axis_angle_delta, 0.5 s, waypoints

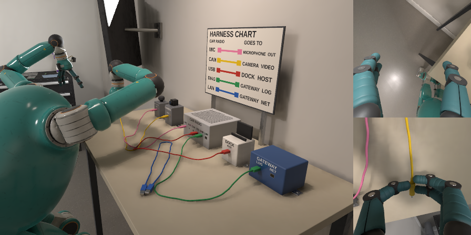R 436 84 44, 0 -1 -100, -86 51 0, 5, tips 0 -12 129, 12 10 131, -12 11 131. L 340 419 165, 24 9 -97, 33 -94 0, 126, tips 0 75 145, 12 -74 147, -12 -74 147. Base. Camera -184 -991 432, 65 69 -31, 73 -68 0

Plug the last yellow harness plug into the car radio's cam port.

right position: 0.8 -8.5 2.5; rotation: -0.15 -0.11 -0.98 10.7; gripper: 0.0; thumb: 0.0 0.8 -0.5; index: 0.0 -0.7 -0.4; middle: 0.0 -0.8 -0.4
left position: 0.0 0.0 0.0; rotation: 0.09 0.42 -0.90 0.8
base: 0.0 0.0 0.0
